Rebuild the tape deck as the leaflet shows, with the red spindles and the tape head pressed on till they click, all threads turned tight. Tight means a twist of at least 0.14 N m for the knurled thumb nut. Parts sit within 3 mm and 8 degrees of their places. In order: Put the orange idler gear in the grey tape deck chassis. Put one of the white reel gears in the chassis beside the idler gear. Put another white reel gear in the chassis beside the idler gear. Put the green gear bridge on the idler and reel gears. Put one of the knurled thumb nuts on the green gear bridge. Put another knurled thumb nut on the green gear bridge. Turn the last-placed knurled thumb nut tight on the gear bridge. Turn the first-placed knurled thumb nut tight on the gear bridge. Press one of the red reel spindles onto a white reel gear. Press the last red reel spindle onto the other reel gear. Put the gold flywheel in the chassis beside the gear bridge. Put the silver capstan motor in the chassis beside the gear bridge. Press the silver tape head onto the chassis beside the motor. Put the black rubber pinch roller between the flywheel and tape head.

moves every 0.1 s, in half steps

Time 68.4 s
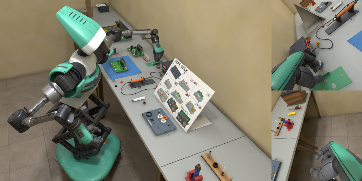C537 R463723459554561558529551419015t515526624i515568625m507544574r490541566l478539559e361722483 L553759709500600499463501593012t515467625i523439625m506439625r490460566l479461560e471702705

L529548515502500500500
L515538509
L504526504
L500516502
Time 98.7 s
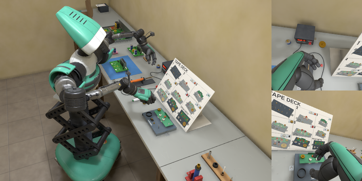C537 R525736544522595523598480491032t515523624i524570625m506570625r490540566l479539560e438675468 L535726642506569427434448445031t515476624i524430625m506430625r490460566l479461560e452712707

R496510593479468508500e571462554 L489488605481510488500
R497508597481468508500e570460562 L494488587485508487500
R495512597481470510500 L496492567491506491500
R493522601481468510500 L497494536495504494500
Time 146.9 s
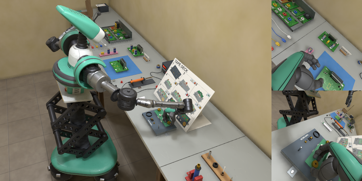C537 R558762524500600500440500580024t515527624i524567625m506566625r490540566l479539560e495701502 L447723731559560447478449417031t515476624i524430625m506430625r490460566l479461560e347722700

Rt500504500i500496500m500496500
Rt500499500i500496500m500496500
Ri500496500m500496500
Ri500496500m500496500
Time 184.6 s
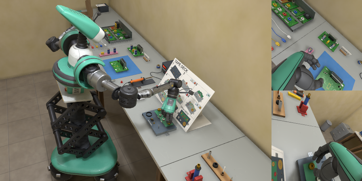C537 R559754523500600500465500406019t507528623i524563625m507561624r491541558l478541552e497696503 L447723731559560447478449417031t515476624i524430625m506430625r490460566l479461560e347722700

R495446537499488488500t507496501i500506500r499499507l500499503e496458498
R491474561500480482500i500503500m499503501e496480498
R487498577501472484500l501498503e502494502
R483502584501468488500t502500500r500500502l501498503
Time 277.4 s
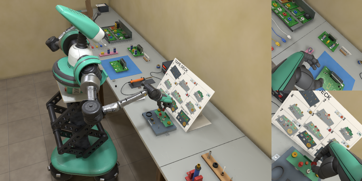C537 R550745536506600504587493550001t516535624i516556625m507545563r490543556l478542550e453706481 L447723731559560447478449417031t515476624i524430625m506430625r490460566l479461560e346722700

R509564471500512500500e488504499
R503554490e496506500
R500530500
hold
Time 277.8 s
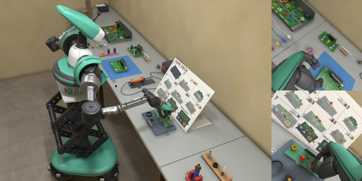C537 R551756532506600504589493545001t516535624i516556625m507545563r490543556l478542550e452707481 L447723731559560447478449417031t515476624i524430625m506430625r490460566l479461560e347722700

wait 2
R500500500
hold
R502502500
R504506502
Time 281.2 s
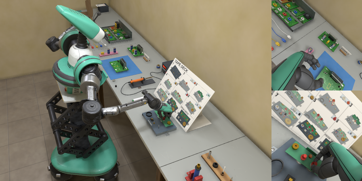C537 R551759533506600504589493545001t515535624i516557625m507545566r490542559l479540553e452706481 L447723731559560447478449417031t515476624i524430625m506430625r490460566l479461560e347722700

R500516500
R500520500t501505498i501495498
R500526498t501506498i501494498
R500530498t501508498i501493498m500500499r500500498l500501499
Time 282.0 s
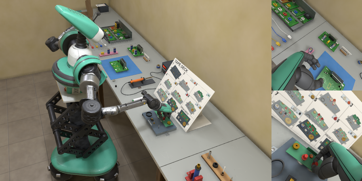C537 R551760533508600503589492544000t515535624i517555625m507545563r490543557l478542551e452706481 L446723731559560447477449417031t515476624i524430625m506430625r490460566l479461560e346722700

R502506496i501491497
R502504496
hold
hold
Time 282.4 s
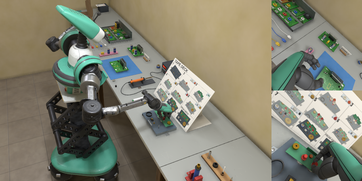C537 R551760533506600503589493544000t515535624i516555625m507545563r490543556l478542551e452706481 L447723731559560447478449417031t515476624i524430625m506430625r490460566l479461560e347722700

R500504498
R502500498t501508498i501493498
R502498496t501506499i501494498e496506500
R502496496i501495498m500500501r499500501e498506500
R500496498t500505499i501495498l500500501e498504500
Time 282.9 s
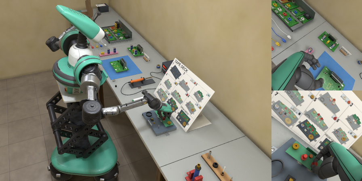C537 R551759533506600503589493544001t516534624i516556625m507545563r490543556l478542551e452706481 L447723731559560447478449417031t515476624i524430625m506430625r490460566l479461560e347722700

Ri500496499m500500502r500499502l500499502
Rt498504499m500500502
Rm500499502r500499502
Rt499503499i501496499m500500501
Rt500501500i500499500m500500499r500500499
R500498498t501500500i500501500
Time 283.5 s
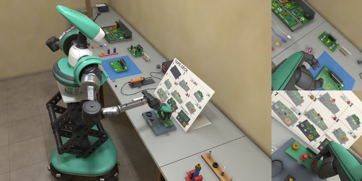C537 R551759533506600503589493544001t515534624i516557626m507544566r490542559l478541553e452707481 L447723731559560447478449417031t515476624i524430625m506430625r490460566l479461560e347722700

Rt501499500i500501500l500500499
R500498500t500498500i500502500
Rt500497500i500502500
Rt500494500i499507500m500500501r500500501l500500501
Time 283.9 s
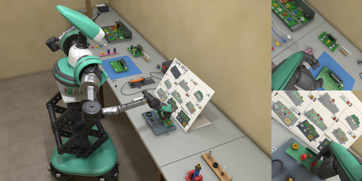C537 R551759533506600503589493544005t516531625i516560626m507544565r490542557l478541552e452707481 L447723731559560447478449417031t515476624i524430625m506430625r490460566l479461560e347722700

R500500500m500501503r500499504l501499504
Rt499497500m500500504l501499503
Rm499500504
Ri500501499m499500504r500500502l500500502
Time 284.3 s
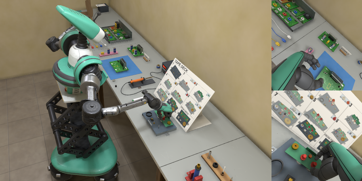C537 R551759533506600503589493544012t515527624i515566626m506544569r490541561l478540555e452707481 L447723731559560447478449417031t515476624i524430625m506430625r490460566l479461560e347722700

Rm500500502r500500502
Rm500500502r500500502
Rm500500502r500500502l500500502
Rr500500502
Rm500500502r500500502
R500494500l501500501
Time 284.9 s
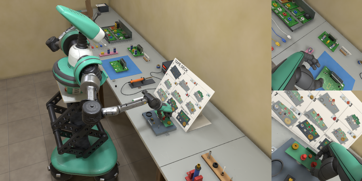C537 R551759533506600503589493544013t515527625i515566625m506544572r490541565l478540558e452707481 L447723731559560447478449417031t515476624i524430625m506430625r490460566l479461560e347722700

R500476500r500499501
R500452502m500499501
R501430510500506498500
R502418524500516496500
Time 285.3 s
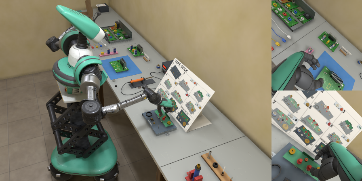C537 R551748534507600503591492542012t515527625i515566625m506543574r490540566l479539559e452706481 L447723731559560447478449417031t515476624i524430625m506430625r490460566l479461560e347722700

R503426552499526492500e527496506
R503442578501534490500e543494506
R504460594503536486500
R505472600505536486500
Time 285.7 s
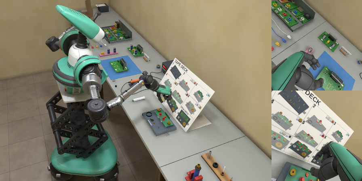C537 R552737550516599501597484520012t515527625i515566625m506543574r490540566l479539559e460704482 L447723731559560447478449417031t515476624i524430625m506430625r490460566l479461560e346722700

R505476606509534485500
R506476610515532485500
R502476610519530484500
R500478608521528486500
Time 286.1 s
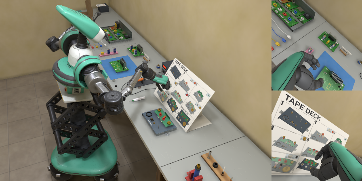C537 R553732572527596507596473496012t515527625i515566625m506543574r490540566l479539559e479697489 L447723731559560447478449417031t515476624i524430625m506430625r490460566l479461560e346722700

R494480609523526490500
R492482609524524494500e593460580
R488484610524522498500e586462591
R486486608524522500500e577466594
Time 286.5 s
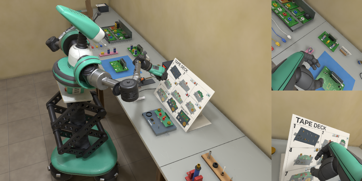C537 R551729595532593518593472476012t515527625i515566625m506543574r490540566l479539559e498689505 L447723731559561447478449417031t515476624i524430625m506430625r490460566l479461560e347722700

R482490610524518502500e567474598
R482492608522516504500e557480603
R480498608519516508500e550482606
R482500610515514513500e542490611
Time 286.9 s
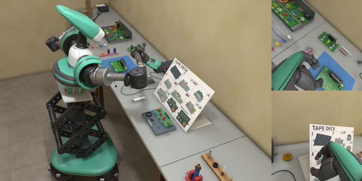C537 R548727615532591527590479463012t515527625i515566625m506543574r490540566l479539559e510685526 L447723731559560447478449417031t515476624i524430625m506430625r490460566l479461560e347722700

R486502614509510513500e533492618
R496504613503508516500e523496620
R512506609497508514500e513498619
R531512602491506515500e503502622
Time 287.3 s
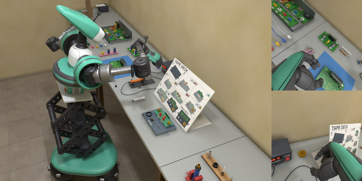C537 R547728638524593527589490456012t515527625i515566625m506543574r490540566l479539559e515684551 L447723731559560447478449417031t515476624i524430625m506430625r490460566l479461560e347722700

R562518583485502515500e495508605
R587522556481498514500e492514589
R604528523479496512500e490516565
R610532496479492512500e490518551
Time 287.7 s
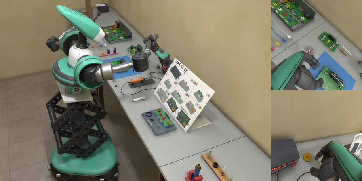C537 R561734651514598515590494456012t515527625i515566625m506543574r490540566l479539559e514686571 L447723731559560447478449417031t515476624i524430625m506430625r490460566l479461560e347722700

R611534480481490512500
R602546473483486512500
R580562471485484509500
R556572471489484507500
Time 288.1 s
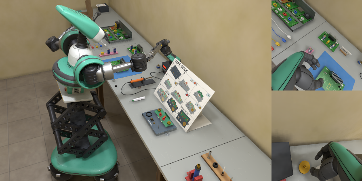C537 R580743647503600503593498464012t515527625i515566625m506543574r490540566l479539559e512692580 L447723731559560447478449417031t515476624i524430625m506430625r490460566l479461560e346722700

R530570475492488505500
R512556479496490502500
R501530488
R499510494
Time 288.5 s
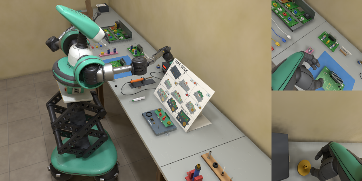C537 R584754643501600500596499471012t515527625i515566625m506543574r490540566l479539559e512698579 L447723731559560447478449417031t515476624i524430625m506430625r490460566l479461560e346722700

hold
hold
R500520504
R499540508
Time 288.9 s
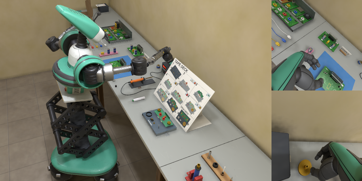C537 R584757643501600500596499471012t515527625i515566625m506543574r490540566l479539559e512698579 L447723731559560447478449417031t515476624i524430625m506430625r490460566l479461560e346722700

R497552510
R499546506e495518514
R498538504e495512510
R500526500
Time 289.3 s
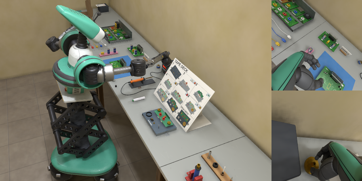C537 R584766645501600500596499471012t515527625i515566625m506543574r490540566l479539559e511703582 L447723731559560447478449417031t515476624i524430625m506430625r490460566l479461560e347722700

R500516500
R500512498
hold
hold
Rt500499500
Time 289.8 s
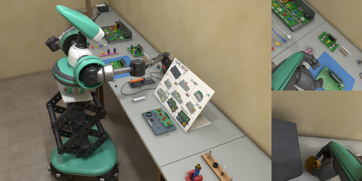C537 R584767645501600500596499471012t515528624i515566625m506543574r490540566l479539559e510704583 L447723731559560447478449417031t515476624i524430625m506430625r490460566l479461560e346722700

hold
Rt501502500i500499500
R500504498t500504500i500497500
R500502498
Rt500505500i500496500
Rt500505500i500496500
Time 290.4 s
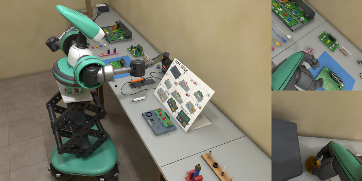C537 R583767645501600500596499471008t515530624i516563625m506543574r490540566l479539559e510704582 L447723731559560447478449417031t515476624i524430625m506430625r490460566l479461560e346722700

Rt500505500
Rt500505500i500496500
Rt500505500i500496501
Rt500501499i500498500
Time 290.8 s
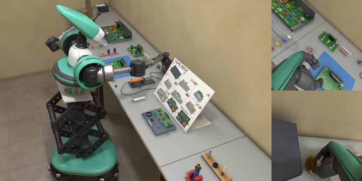C537 R584767645501600500596499471003t515533625i515560626m506543574r490540566l479539559e510704582 L447723731559560447478449417031t515476624i524430625m506430625r490460566l479461560e346722700

Rt501506498i501497498
Rt501510497i501493497m500500498r500501498l500500498
R500496498t501514496i501490496m500500497r500500497
R500490498i501491497m500500497l501500497
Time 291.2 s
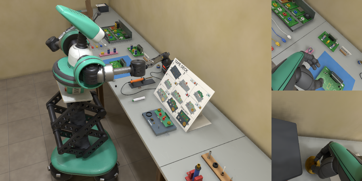C537 R584767645501600500596499471001t515535624i516559625m506544572r490541564l479540558e511704582 L447723731559560447478449417031t515476624i524430625m506430625r490460566l479461560e346722700

R502476498t501510497m500500497r500500497
R500462498t501505498i501495498m500500497r500500497l501501498
R500446500t501505499i501495499m500500497r500500497l500500498
R500438500m500500497r500501497l500500498
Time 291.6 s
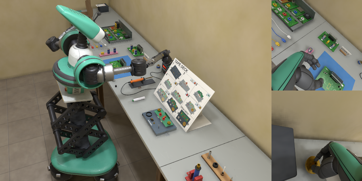C537 R584762644501600500596499471001t515535624i516559625m507544569r490540561l479540555e511700581 L447723731559560447478449417031t515476624i524430625m506430625r490460566l479461560e347722700

R498456500t501507498i501494498m500500497l500500498
Rt501508498i501492498m500500497
R500498500t501509497i501491497m500500497r499501498l500501498
Rt501510497i501490497m500501498
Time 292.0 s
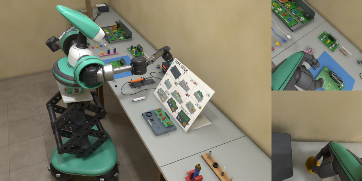C537 R584755644501600500596499471001t515535624i516559625m507544566r490541559l479540553e512698580 L447723731559560447478449417031t515476624i524430625m506430625r490460566l479461560e346722700

Rt501511496i501489496m500501498r500501498
R498494500l500501499
R496470502500508498500r500501499
R490444503498518498500m500500499
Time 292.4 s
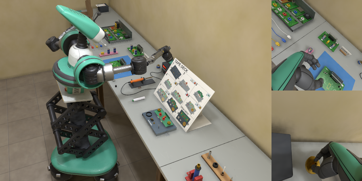C537 R584754644501600500596499471001t515535624i516559625m507545563r490542557l478541551e511697581 L447723731559560447478449417031t515476624i524430625m506430625r490460566l479461560e347722700

R468430505498528496500
R444434505496536496500e489464515
R422450499496540496500e495466507
R405468494498540496500e502476496
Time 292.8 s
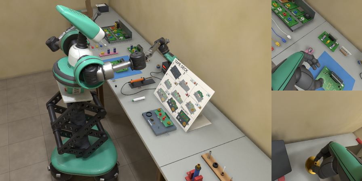C537 R574741645503600497585496448001t515535624i516559625m507545563r490543556l478542551e510691583 L447723731559560447478449417031t515476624i524430625m506430625r490460566l479461560e347722700

R392480487498540496500e505484484
R390486480500538498500e506484477
R396488457502534498500e510470459
R406490434502530500500e511452443
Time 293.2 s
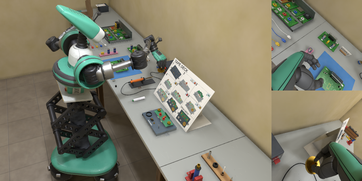C537 R552737641506600497569494428001t515535624i516559625m507545563r490543556l478542551e512686578 L447723731559560447478449417031t515476624i524430625m506430625r490460566l479461560e346722700

R424494408502526502500e509442425
R440498395502522502500e504438411
R458498385502518504500e493434404
R469502382502512504500e485438403
